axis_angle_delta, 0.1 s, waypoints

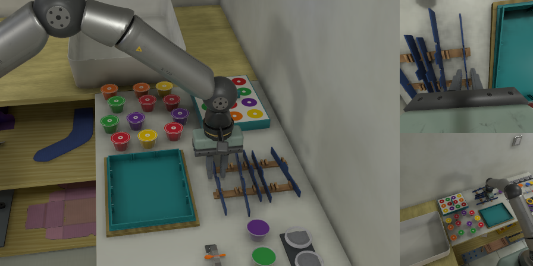R 668 -16 36, 0 0 -100, -100 1 0, 20. Camera 471 -909 843, 14 79 -60, 99 -17 1

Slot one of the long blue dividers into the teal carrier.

position: 0.0 0.0 -0.8; rotation: -0.02 -0.35 0.94 0.6
